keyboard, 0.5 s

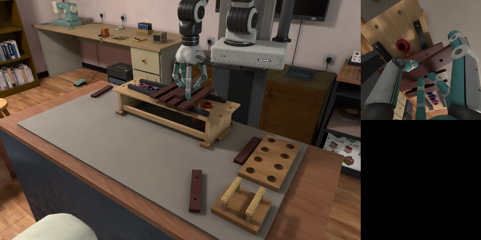R 33 365 889, 0 100 0, -92 0 39, 29, tips 0 -23 147, 89 -29 145, 13 18 146, -13 18 147, -89 -29 145. Base. Camera 571, 0 50 87, 100 0 0

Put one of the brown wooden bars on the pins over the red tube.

> d56 f28 s12 e10 x15 middle 1 0 1 ring -1 0 1
